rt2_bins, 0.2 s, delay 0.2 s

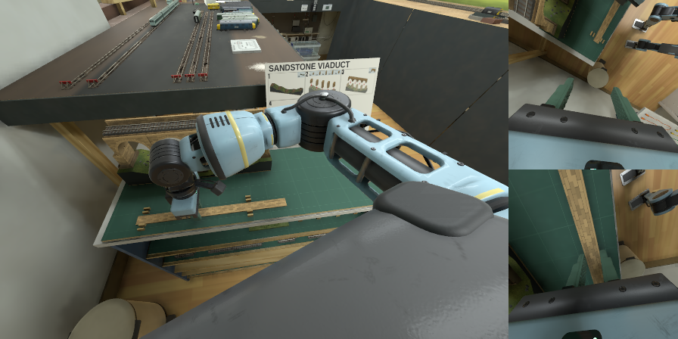R 458 19 22, 0 0 -100, -95 30 0, 25. L 503 248 320, 0 0 -100, -100 0 0, 70. Base. Head -26 50. Camera 188 -33 473, 58 -28 -77, -43 -90 0

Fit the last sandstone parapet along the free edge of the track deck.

0 128 128 143 128 128 128 214 128 128 128 128 128 128 94 128 128 128 128 128
